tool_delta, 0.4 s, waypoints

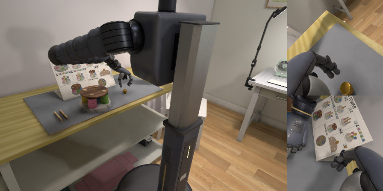R -40 303 1248, 0 100 0, -99 0 -15, 54, tips 15 12 125, 24 81 125, 7 82 126, -10 40 66, -22 40 59. L -105 475 1089, 0 100 -1, -83 0 -56, 43, tips 15 -18 124, 23 -75 126, 6 -76 125, -10 -40 66, -21 -39 59. Base. Camera 550, 2 45 89, 100 -4 0

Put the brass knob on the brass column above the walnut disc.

R500500500500500499501t500500500i500500500m500499500r500500500l500500500 L500500502500500500500t500501500i500501500m500500500r500501500l500500500 B500500500
